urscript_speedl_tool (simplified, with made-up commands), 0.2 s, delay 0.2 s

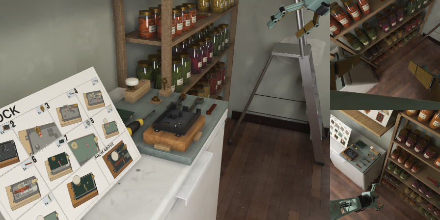R 528 322 1476, -48 76 44, 86 31 40, 176. Camera 559, 0 43 90, 100 0 0

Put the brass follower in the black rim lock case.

speedl(in_tool([-0.051, 0.028, 0.067, 0.00, 0.00, 0.00]), a=5)
rq_move(0)
